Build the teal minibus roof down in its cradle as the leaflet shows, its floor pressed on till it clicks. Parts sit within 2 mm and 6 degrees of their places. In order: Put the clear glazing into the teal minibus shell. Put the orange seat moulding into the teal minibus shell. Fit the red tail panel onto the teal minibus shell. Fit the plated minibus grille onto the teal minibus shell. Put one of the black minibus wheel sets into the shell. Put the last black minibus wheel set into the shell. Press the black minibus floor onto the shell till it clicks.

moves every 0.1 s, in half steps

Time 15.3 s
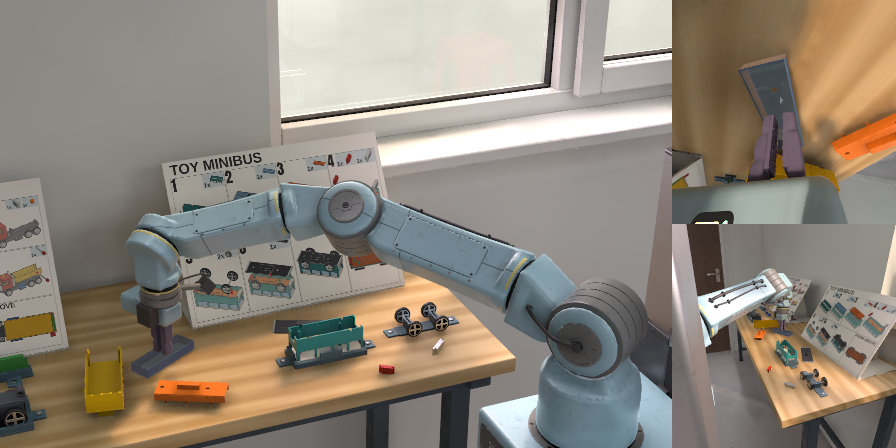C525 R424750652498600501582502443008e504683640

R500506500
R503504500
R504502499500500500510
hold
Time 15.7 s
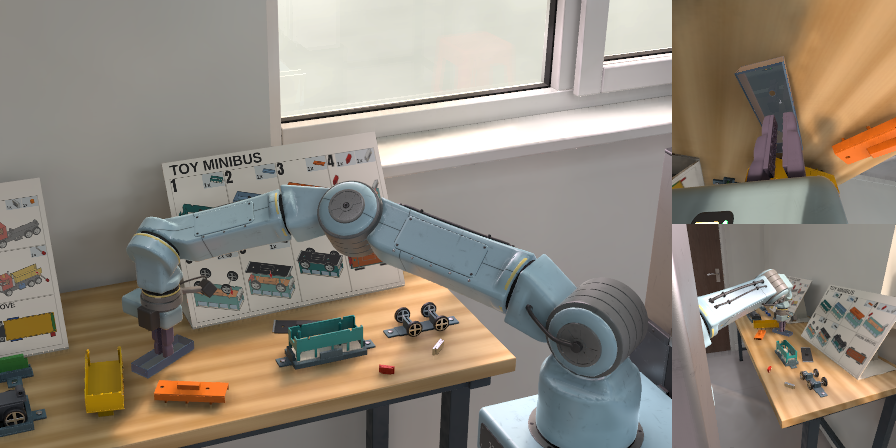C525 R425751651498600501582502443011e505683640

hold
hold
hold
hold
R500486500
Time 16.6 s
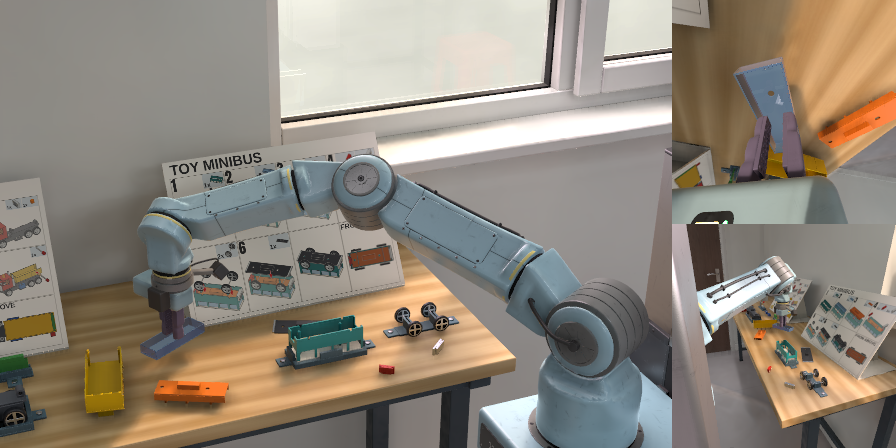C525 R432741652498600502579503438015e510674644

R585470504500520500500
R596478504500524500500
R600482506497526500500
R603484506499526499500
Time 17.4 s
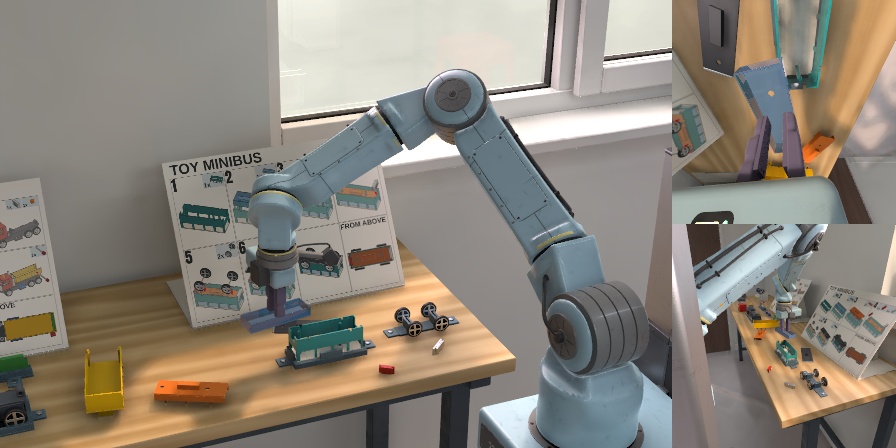C525 R473733654498600502553502415015e545644660

R597486506499524499500e574448498
R585496504499522499500
R565506504499516499500
R540514503499510499500
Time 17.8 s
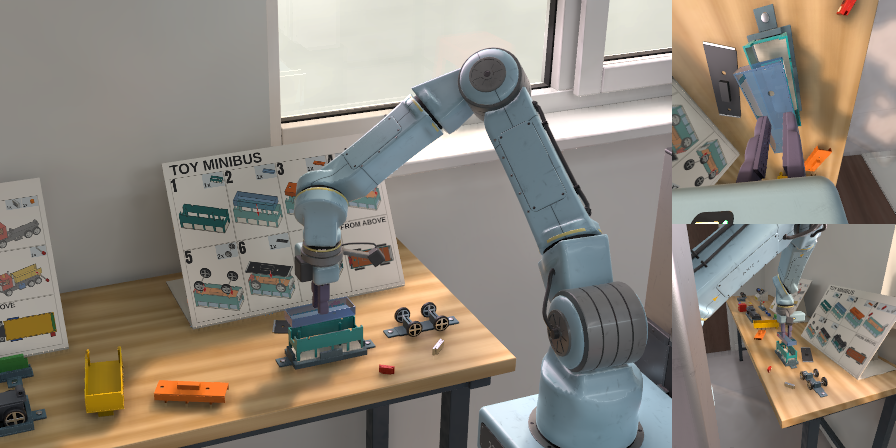C525 R493732655499600501538501407015e559636660

R517518500500504500500
R503516500
R500506500
hold
R500500500
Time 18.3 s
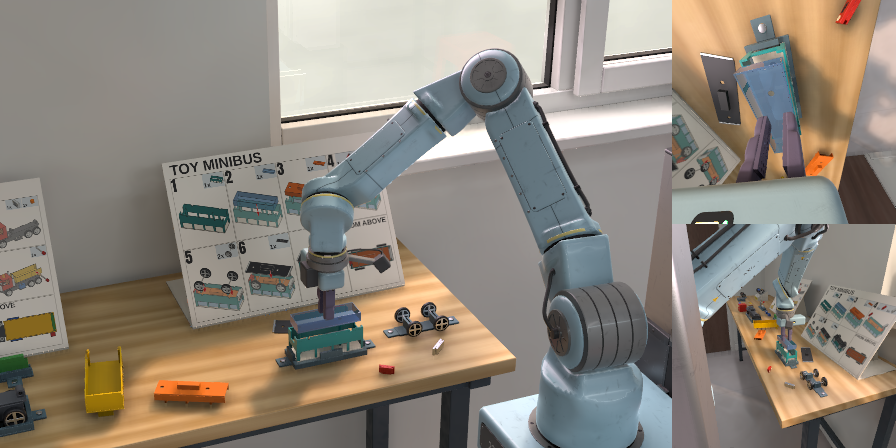C525 R494735655499600501537501407015e560636661

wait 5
R500502500
R501506501
R501510501
R500510500
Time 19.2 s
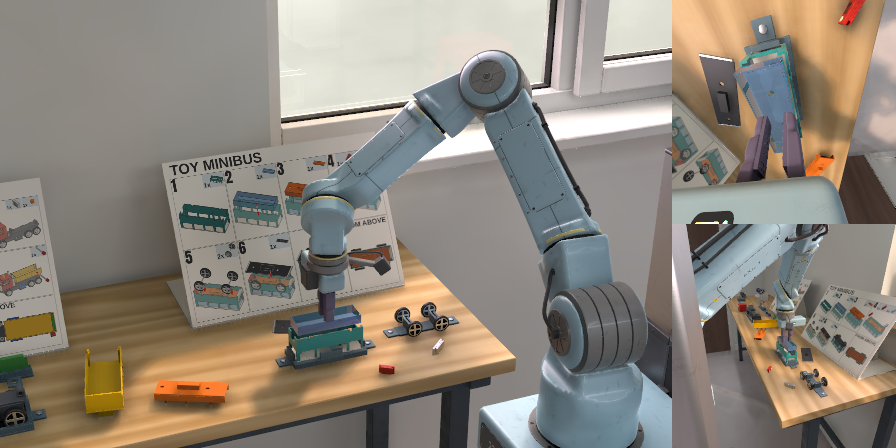C525 R494737655499600501537502407015e559637661

R500510500
R500510500
R500512500
R500512500
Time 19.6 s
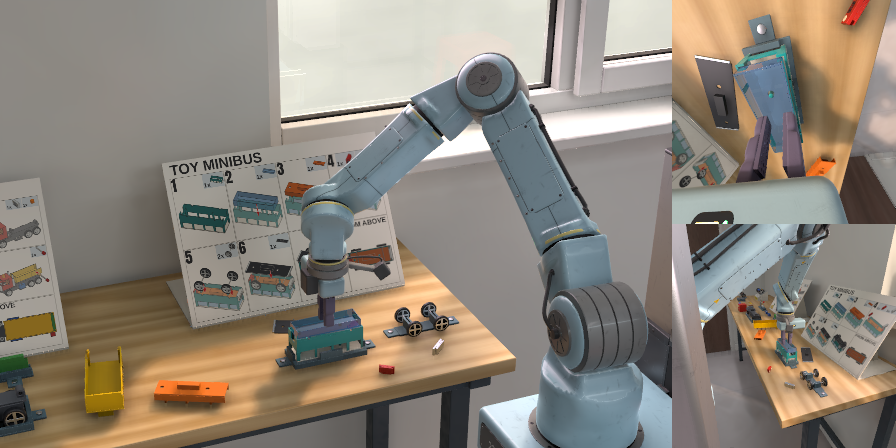C525 R494739655499600501537501407015e559638662

R500512500
R500510500
R500510500
R500512500
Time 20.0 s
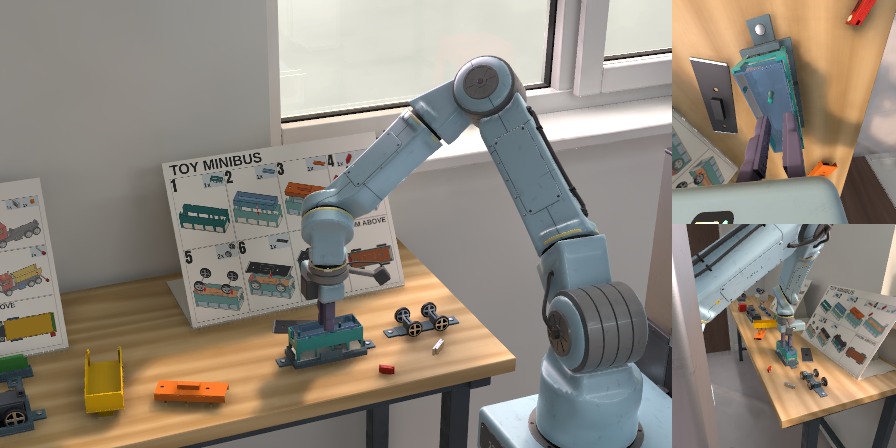C525 R494741655499600501537501407015e558640663

R500512500
R500512500
R500510500
R500510500
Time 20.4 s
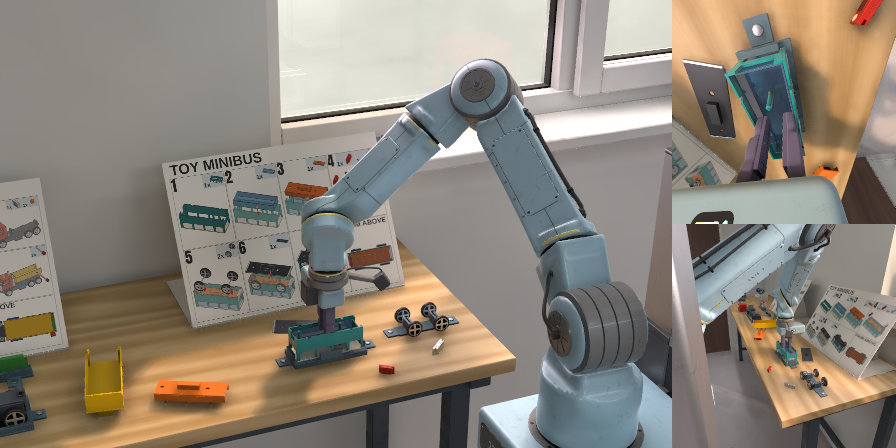C525 R494744655499600501537501407015e557641663

R500512500
R500512500
R500510500
R500510500
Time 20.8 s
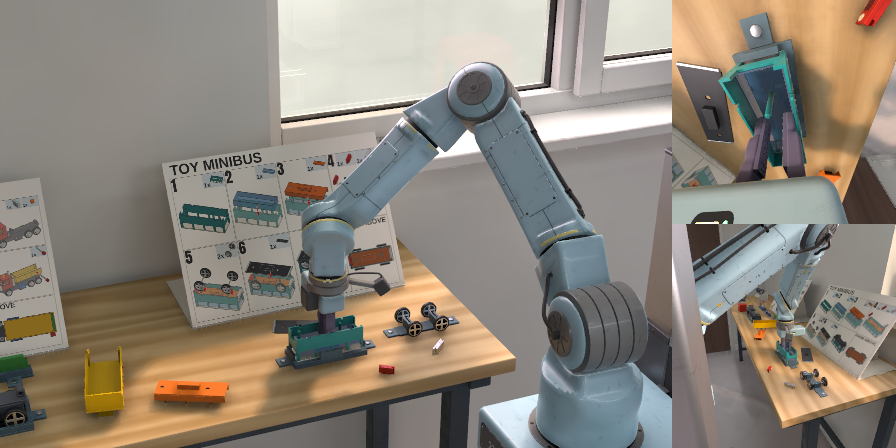C525 R494746655499600501537501407015e556643664

R500508500
R500504500
hold
hold
R500500500500500500494
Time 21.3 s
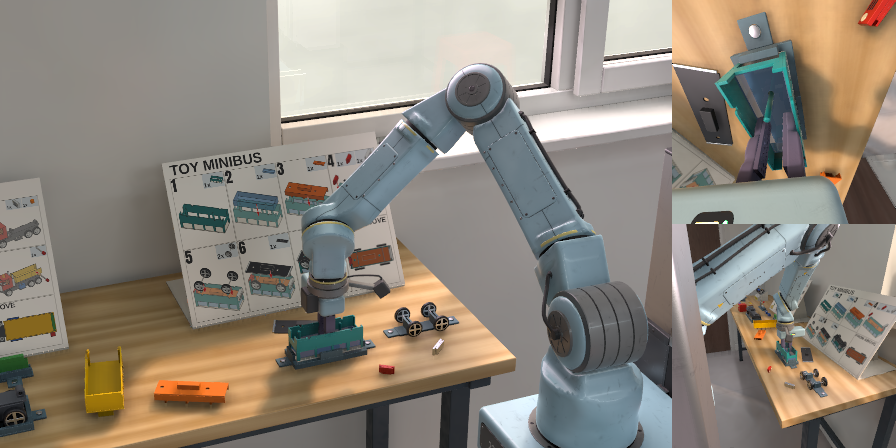C525 R494747655499600501537501407015e555643664

hold
R500500500500500500494
hold
R500500500500500500503
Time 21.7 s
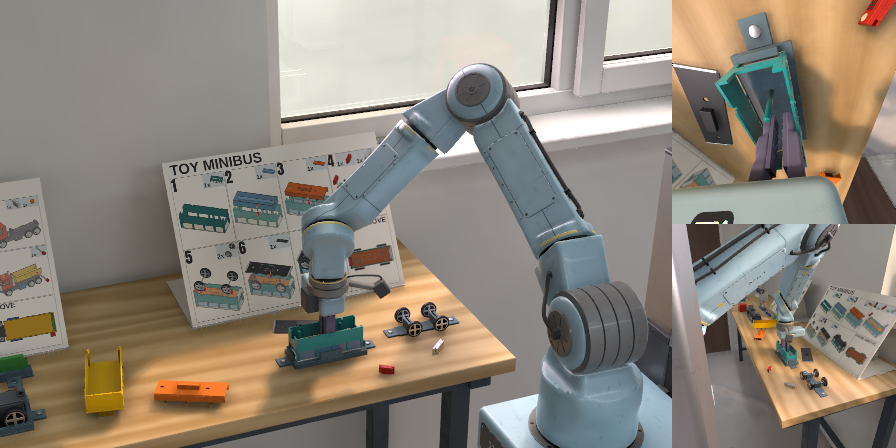C525 R494747655499600501537501407007e555643664

R499500504
hold
hold
R500500500
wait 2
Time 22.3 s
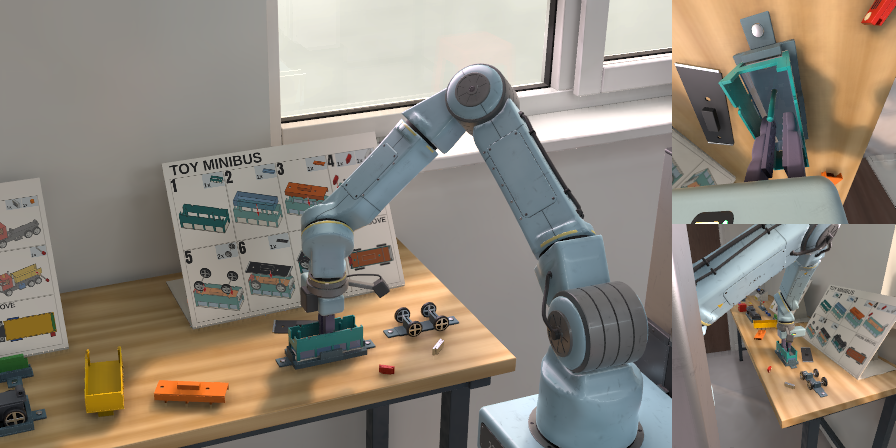C525 R494747656499600501537501407010e555643665

hold
hold
R500488500
R500470500
R500448500
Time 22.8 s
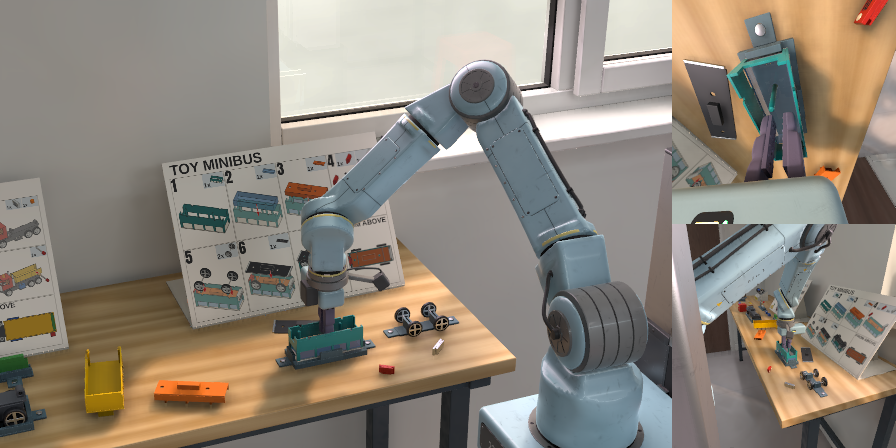C525 R494743656499600501537501407010e557642664

R496432499499500501512
R480426488500504500500
R459432475500510500500
R437464461500514500500
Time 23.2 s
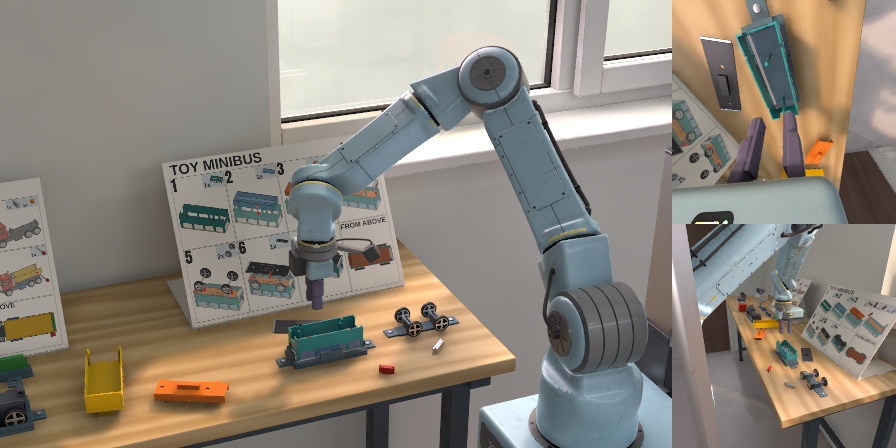C525 R489729653498600501533502406022e558635659

R423496452500518500500
R416516448500520500500e418524473
R416520448500520500500e417528472
R417520446500518500500e418532470
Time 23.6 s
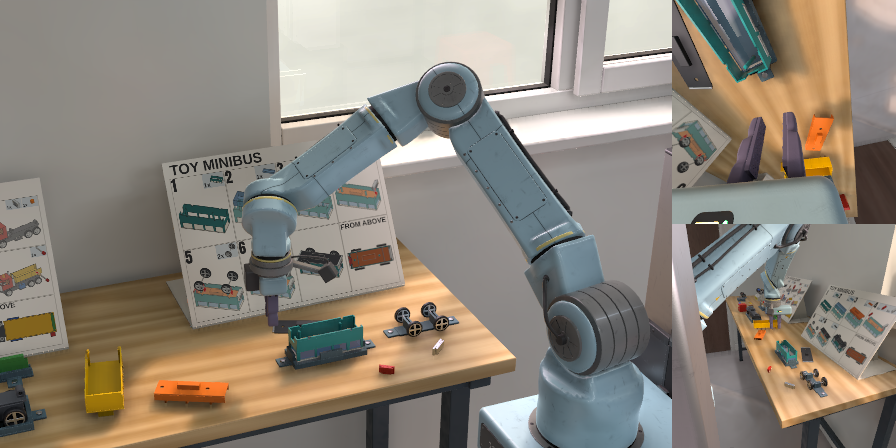C525 R469731641498600501518501402022e542639653

R417522449500518500500
R419522448500520500500
R417520449500520500500
R422520451500518500500e431554472
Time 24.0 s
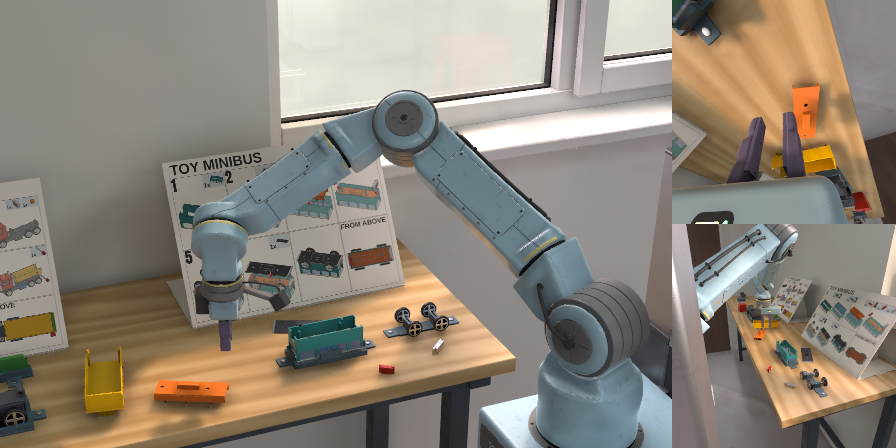C525 R451735629499600501503501400022e525648645

R424522453500516500500e437556472
R438526462500514500500e447548471
R457528472500510500500
R476526487501506501500
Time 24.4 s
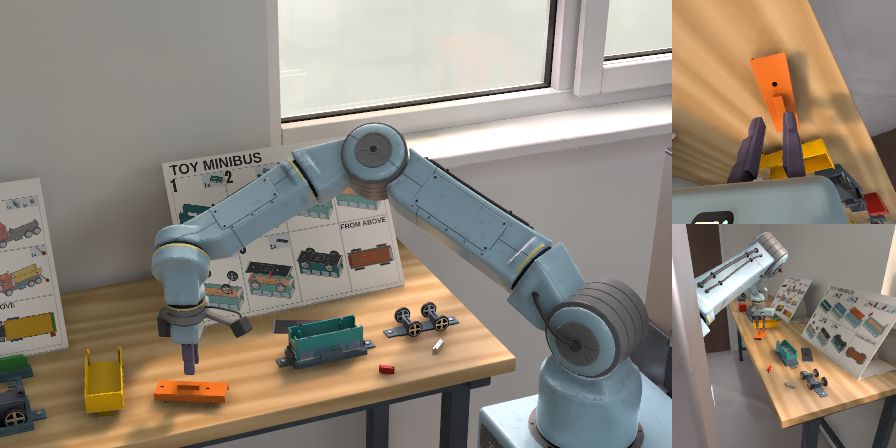C525 R439740622499600501494501400022e513659639

R492522494
R499512496
hold
hold
R501500501
